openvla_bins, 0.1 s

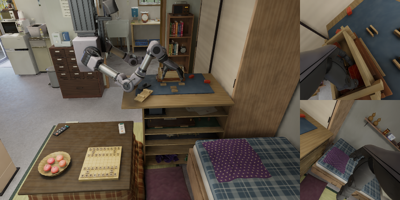R 140 -144 1229, 1 85 52, 100 -3 4, 96, tips 15 -12 123, 26 105 124, 5 106 125, -16 106 122, -40 102 103. L 173 -314 2040, -28 82 50, -95 -15 -29, 27, tips 15 -17 125, 23 -74 126, 5 -43 73, -11 -40 65, -27 -37 58. Base. Camera 914, -1 -85 -52

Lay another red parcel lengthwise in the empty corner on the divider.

128 128 128 128 128 128 255 128 128 128 128 128 128 128 128 128 128 128 128 128 128 128 127 128 128 128 128 128 76 128 128 128 128 128 128 128 128 128 128 128 128 128 128 128 128 128 128
